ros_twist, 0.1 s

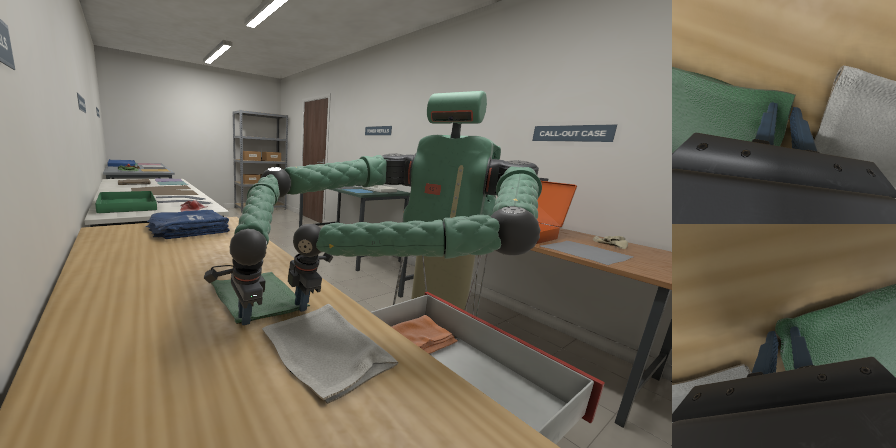R 914 -341 816, -8 -17 -98, -46 -87 19, 19. L 772 -259 816, -9 -16 -98, 46 87 -18, 20. Base. Camera 1466 208 1264, -86 -45 -24, -48 88 6

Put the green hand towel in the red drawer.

right_twist: {linear: {x: -0.006, y: -0.013, z: 0.007}, angular: {x: -0.07, y: 0.03, z: 0.00}}
right_gripper: {position: 0.009}
left_twist: {linear: {x: -0.006, y: -0.009, z: 0.001}, angular: {x: -0.05, y: 0.03, z: 0.00}}
left_gripper: {position: 0.010}
cmd_vel: {linear: {x: 0.000, y: 0.000}, angular: {z: 0.00}}
